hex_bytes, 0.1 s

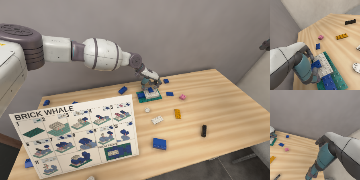R 485 190 344, 0 100 0, 19 0 98, 119, tips 21 -14 152, 30 130 154, 6 130 155. L 107 557 543, 1 100 -9, -97 -1 -25, 21, tips 24 -30 133, 25 -89 135, 9 -54 91. Base. Head 11 46. Camera 594, 0 72 69, 100 0 0

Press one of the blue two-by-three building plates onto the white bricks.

8008008008008008000008008008008008008008008008008158587E98067B77FED4E800800800800800800800800800800800800800800
